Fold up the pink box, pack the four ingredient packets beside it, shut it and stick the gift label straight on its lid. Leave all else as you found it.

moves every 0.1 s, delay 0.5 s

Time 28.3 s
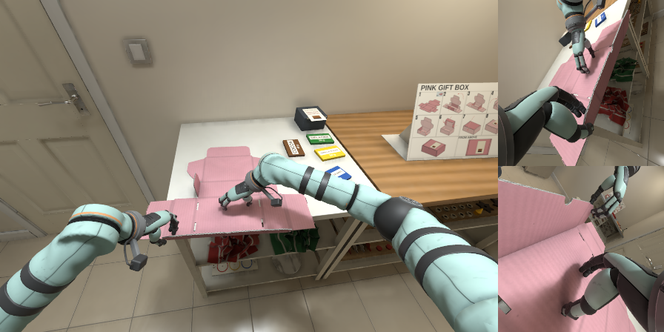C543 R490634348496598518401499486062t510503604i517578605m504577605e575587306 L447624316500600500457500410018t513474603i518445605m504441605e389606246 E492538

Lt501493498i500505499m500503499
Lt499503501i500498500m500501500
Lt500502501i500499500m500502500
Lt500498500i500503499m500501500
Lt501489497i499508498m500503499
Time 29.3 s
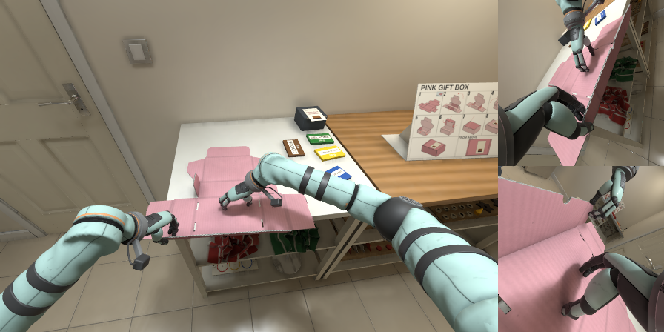C543 R490634348497598518401499486062t510503604i517578605m504577605e575587306 L447625316500600500457500410010t513472604i518450605m504448605e389606246 E492538

Lt504467480i499523488m500511494
Lt504470481i499525486
L500499501499502500500i500526486
L501497509499508500500i499526486m501506497
L502495516499515501500m501505498
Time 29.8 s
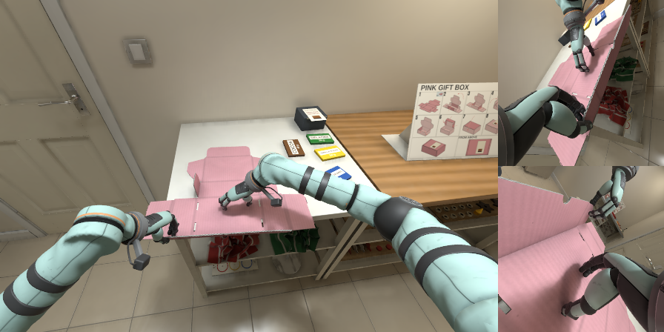C543 R490634348497598518401499486062t510503604i517578605m504577605e575587306 L447625316500600500457500410003t514466603i517450604m504452604e389606246 E492538

L504495515500518501500
L505496512500518500500e503495513
R502506499 L505496509500518500500t502470481m501507497
L506496508500518500500
L506497507500517500500
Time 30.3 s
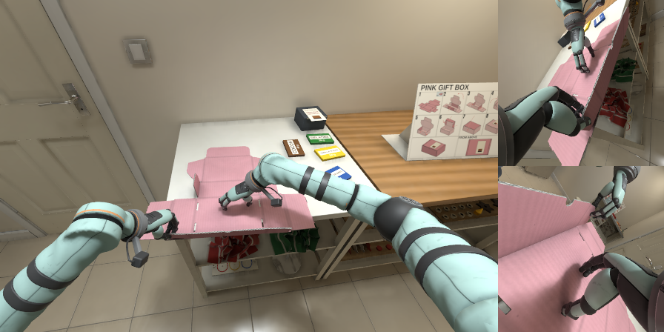C542 R490634348496598518401499486062t510503604i517577605m504577605e575587306 L447624319500600500450500413000t515464602i517452604m503456602e389604250 E492538

L507497506500517500500
L508498506499518500500
L508498505499518500500
L508498504500518500500
L508498504500518500500
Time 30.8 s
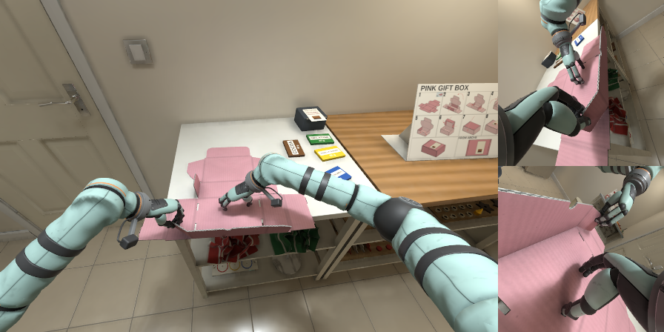C542 R490634348496598517401499486062t510503604i517577605m504577605e575587306 L449623326500600501424500435000t514464602i518453604m504456602e390601257 E492538

L508498504500517500500i498523487m500509495
L508499504500517500500e512497515
L509499503499518499500e513498515
L510499502499518499500
L510499501500517499500
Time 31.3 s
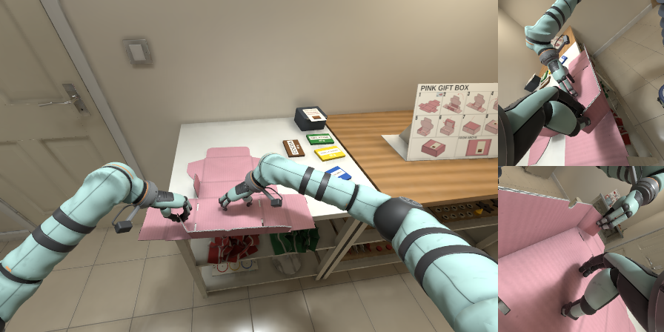C542 R490634348496598517401499486062t510503604i517577605m504577605e575587305 L453622329500600501406500465000t513464602i518454604m504455603e393597265 E492538

L510499501500517499500
L510499500500518498500
L511500499500518498500t504471482i498522487
L513500497499517498500
L514500495498517497500t504472483m499511494
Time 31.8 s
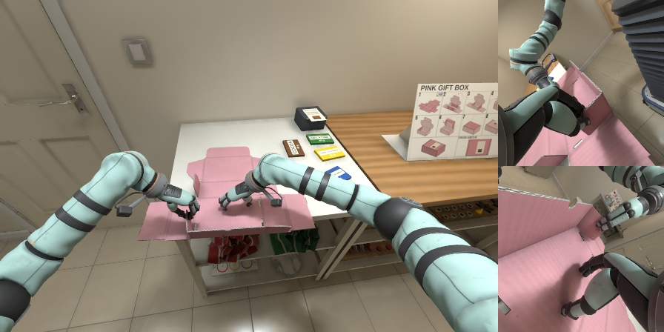C543 R490634348496598517401499486062t510503604i517577605m504577605e575587305 L457622330502600500400502498000t513464602i518454604m505455603e399595273 E492538

L514501493498517496500
L513502492498516495500t506472483m500513492
L513502489497516494500
L512502489497514495500
L504500498499502499500t509472483i499518489m504515491
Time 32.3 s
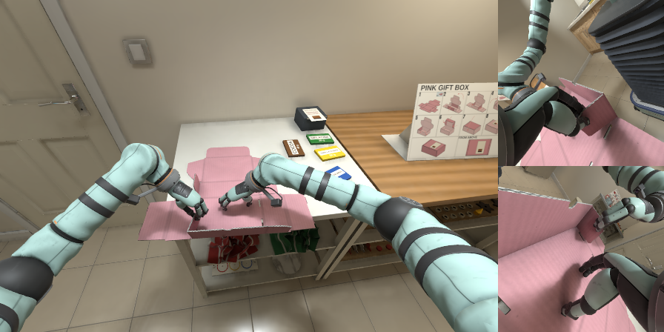C543 R490634348496598517401499486062t510503604i517577605m504577605e575587305 L464622330506600498405506531000t512463602i518455604m505453603e406592280 E492538

L494497508502489504500
L490496511503484506500
L488496510503483506500t509473484i499520489m502516490
L488496507502482505500e490504491
L489497505501483504500
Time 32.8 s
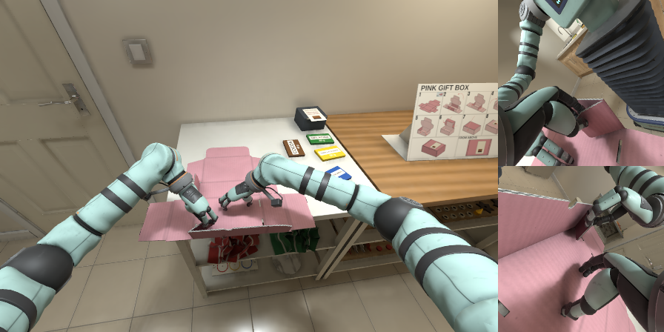C542 R490634348496598517401499486062t510502604i518577605m504577605e575587305 L470623325513599492418515556000t508463602i517457603m500451604e410592282 E492538

L493497503501490502500i499522487
hold
hold
hold
L498498499502493498500
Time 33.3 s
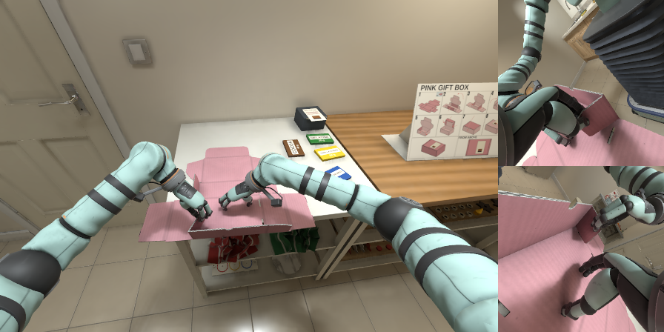C542 R490634348496598517401499486062t510502604i518577605m504577605e575587305 L464622330504600499404505529000t512464602i517455604m504454603e404593278 E492538

L494497498505487497500
L492496496506485496500
L493496496505484496500
L493497496505484496500
R502504499 L493498496505486495500
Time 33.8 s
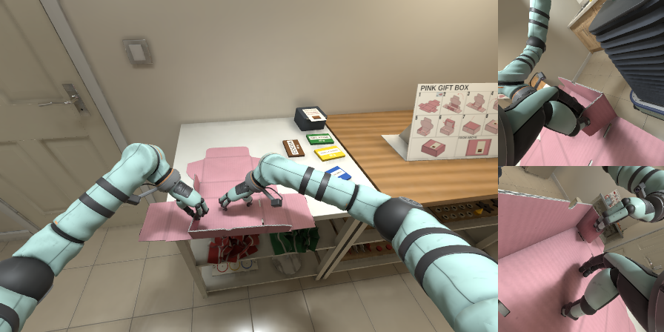C542 R490634348496598517401499486062t510502604i517577605m504577605e575587305 L462622330504600500403504522000t513464602i517455604m504455603e402594276 E492538

R502494499 L496498497503492497500
R501485498 L500498498501497499500
R501485499t501498500i500500501 L502499495500498500500
Ri500501500 L503499490500497500500
Rt500499500 L504499488500497500500
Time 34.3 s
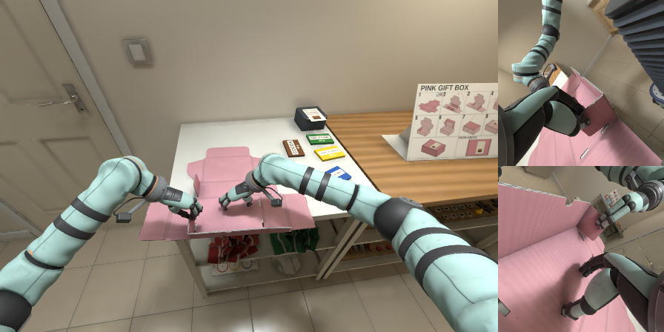C542 R490634348496598517401499486062t510503604i517577605m504577605e575587305 L458621329510599512401510493000t513464602i517455604m504455603e396601264 E492538

L503499489500497500500t505478489i499517491m500510494
L502499493t502492497i500506497m500504498
R500499499 Lt500501500i500499500m500499500
hold
Lt500501500i499498500m500498500
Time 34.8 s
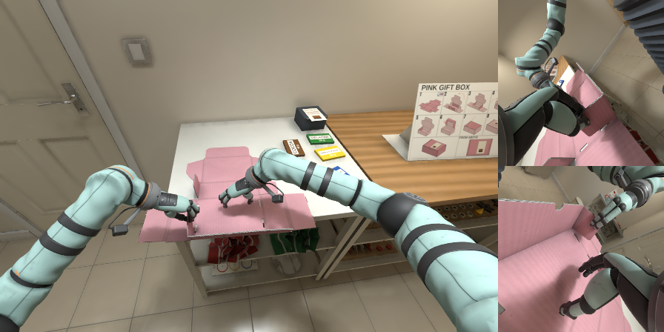C543 R491630347497598517401500486063t513501604i518578605m504577605e576585306 L458620326511598515402513486000t513464602i517455604m504455603e394603259 E492538

Lt500502500i500498500m500498500
Lt500503500i500497500m500497500
hold
Lm500499500
Lm500501500
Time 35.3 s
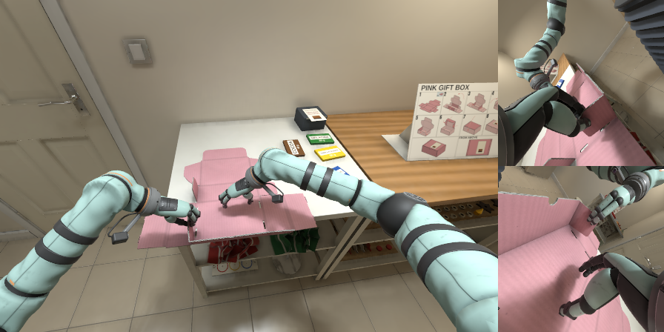C543 R491630347497598517401500486063t513501604i518578605m504577605e576585306 L459621324510598515402513484002t513466603i517452605m505453603e394603258 E492538

L500498499t500504500i500497500m500498500
L500491499t500506501i500496500m499496501e501498504
L500483499t500506501m499495501e499494507
L501480499t500507502i500495501m499494502e497491509
L501480499t500505501e496490509
L500480499t500506501i500494501m499494501e496489509
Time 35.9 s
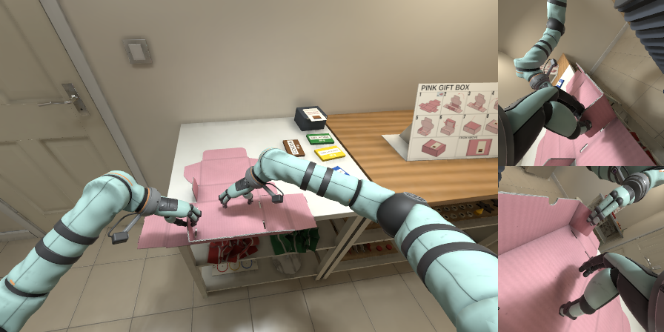C543 R491630347497598517401500486063t513501604i518578605m504577605e576585306 L459621324510598515402513484007t513469603i517450605m505451603e394603258 E492538

L500481499i500496500e497490508
L500488499t500503500
hold
hold
L501499499
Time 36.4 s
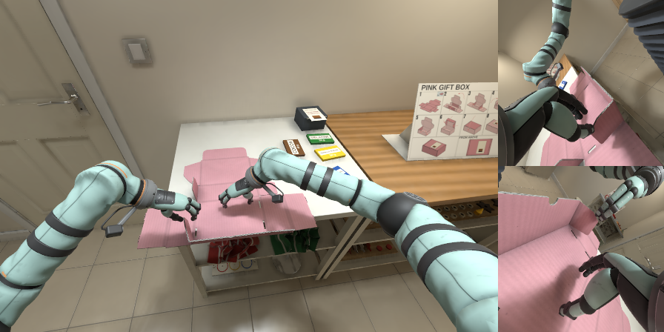C543 R491630347497598517401500486063t513501604i518578605m504577605e576585306 L459612323510598515402513484022t512478605i517443605m504444605e392599262 E492538

hold
hold
R501498498
L501499498
hold
hold
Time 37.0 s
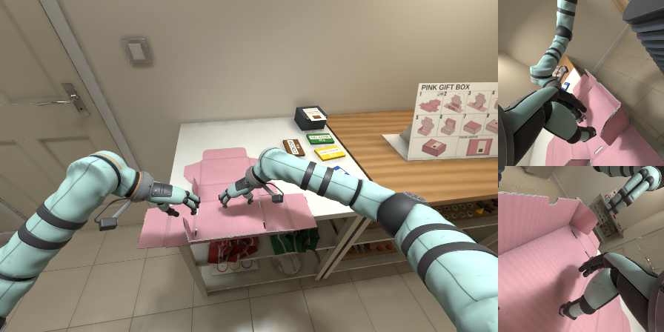C543 R491630347497598517401500486063t513501604i518578605m504577605e576585306 L459608324510598515402513484029t512481605i517440605m503440605e391597263 E492538

hold
R508487505499502504500 L506500500500500502500t500503500i500497500m500497500
R516476511498505510500 L513501501500500503500t500502500i500498500m500498500
R523481516498506514500 L516502502501500503500t500506500i500495500m500495500
R527490519498507515500 L517502502501501502500t500502500i500499500m500498500
R527494520498507516500 L516502501501501502500t501506500i500494500m500494500
R526495520498507516500 L515502501501500503500t501502500i500498500m500498500
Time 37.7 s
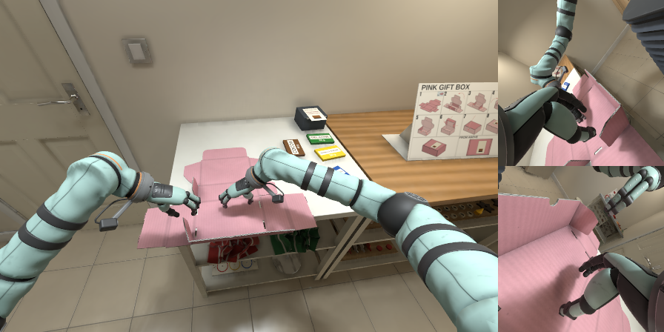C543 R491629347497598517401499486063t513501604i518578605m504577605e578584306 L459608323510598515402512484029t512481605i517440605m503440605e392597264 E492538

R526495520498508516500 L514502501501500503500t500507500i500493500m500494500
R526495519498508516500 L514502501500501502500t500502500i500499500m500499500
R526495519498507516500 L515503501500501503500t500507500i500494500m500494500e514502509
R526495520498507516500 L515504501501500504500t500502500i500498500m500498500
R525496519498508516500 L515508500501500505500t500507500i500493500m500493500
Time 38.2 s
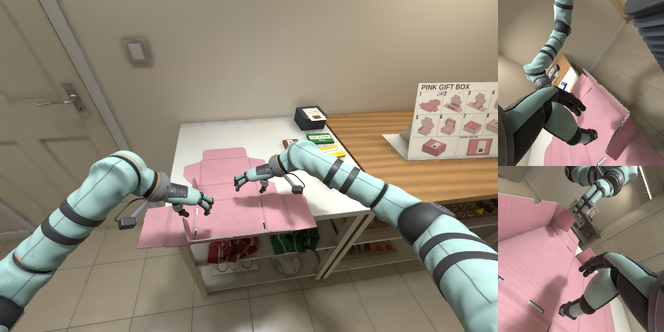C543 R503622357472595515404472499064t513501604i518578605m504577605e587589299 L467610325505599516401507485040t513487605i518435605m503434605e397597269 E492538

R523500518498507516500 L515514499500500506500t500502500i500498500m500498500
R515516513499505514500 L513527495499499510500t500506500i500494500m500494500
R506530507500504512500 L511538492499498513500
R501522501 L506537492499498511500e515513497
R499507499 L503530494500499506500
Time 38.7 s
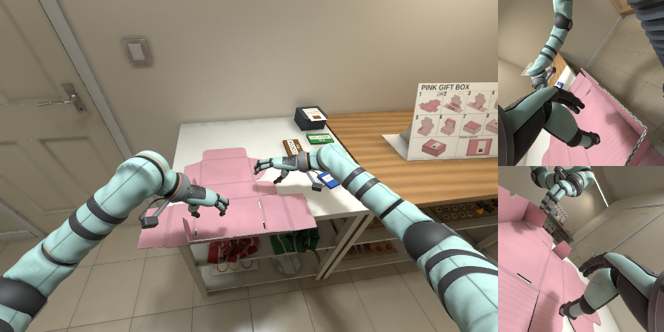C543 R517619369447583516418445513064t513501604i518578605m504577605e588595294 L475613326498599517401501485051t513493605i518429606m503429605e404598274 E492538

R499499498501500500500 L501518496500500502500
R497497498 L499508498500500501500
R485496496 L499503499
R474495495 L499500500
R480495497 L498493502m501499501
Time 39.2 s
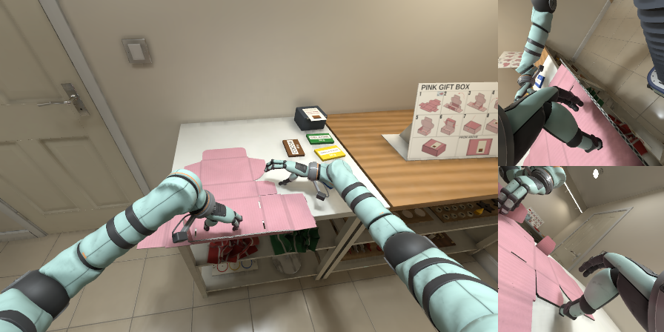C543 R522628374432571519432429520064t513501604i518578605m504577605e580601293 L480630323480597514403482483063t513498605i518423606m503423605e411603273 E492538

L497486506500499500500
L495483519501496496500
L493484533502493492500
R500498498 L491489540503490489500
L490496541504489488500
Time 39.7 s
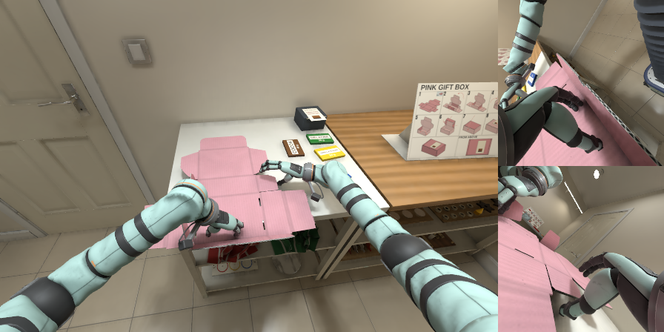C543 R515627373432570520432429519064t513501604i518578605m504577605e578602293 L481633324479597514403481483064t512499605i518422606m503423605e411603274 E492538

L490507534504491490500
L492516525503493492500e511511495
L496519513
R499497499499500499500 L499519502
R491490500498499493500 L500511499501499500500
